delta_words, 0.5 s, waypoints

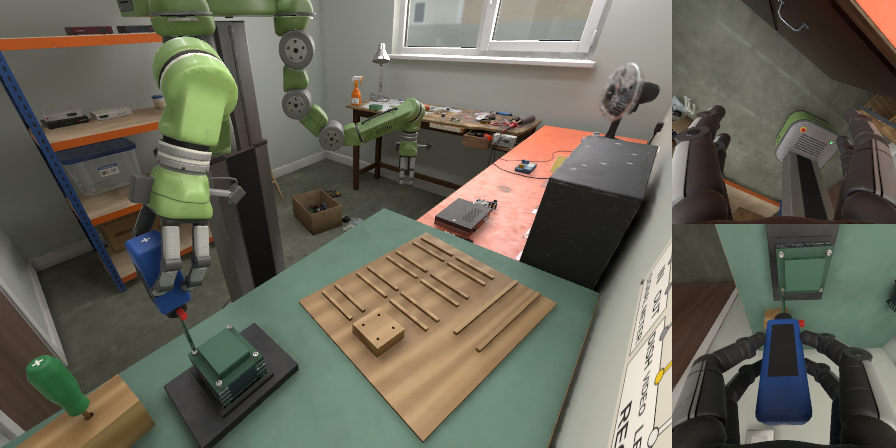R -240 280 321, -30 90 -31, 72 0 -69, 35, tips 18 -26 146, 18 25 145, -18 26 146, -18 -26 146. L 269 527 1192, -1 100 0, -15 0 -99, 126, tips 18 74 147, 18 -74 147, -18 -74 147, -18 74 147. Base. Camera 1378, -2 54 84, 100 3 0

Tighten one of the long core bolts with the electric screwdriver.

R down 8 away 1 tipaway 0 close 15t500523491i501468486m501467486r501533486 L away 1 tipaway 0 B500500500
